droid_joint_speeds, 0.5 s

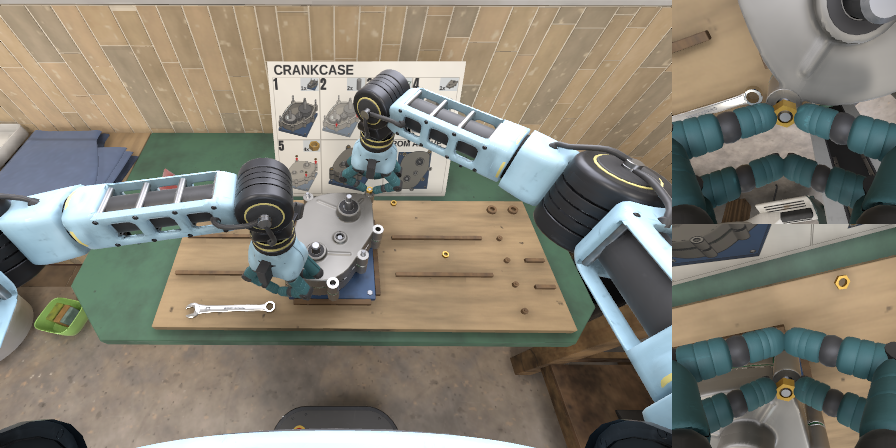R joints 76 16 -82 67 -109 86 -27, 572 -73 105, 8 -1 -100, -22 -98 -1, 0, tips 19 -7 109, 19 7 108, -19 14 109, -19 -13 109. L joints 69 38 -85 121 -103 94 -26, 344 89 105, -8 2 -100, -31 -95 1, 9, tips 19 13 109, 19 -12 109, -19 -6 108, -19 6 108. Torso joints 786. Base. Head 0 55. Camera 127 1 605, 57 0 -82, 0 -100 0

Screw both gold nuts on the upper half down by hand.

[-0.06, 0.00, 0.09, 0.02, -0.07, 0.18, 1.67, 1.00, 0.000, 0.000, 0.000, 0.000, 0.000, 0.000, 0.000, 0.000, 0.000, 0.000, 0.000, 0.000, 0.14, 0.02, -0.13, -0.01, -0.03, -0.03, -1.67, 1.00, 0.000, 0.000, 0.000, 0.000, 0.000, 0.000, 0.000, 0.000, 0.000, 0.000, 0.000, 0.000, 0.000, 0.000, 0.000, 0.000, 0.00, 0.00]
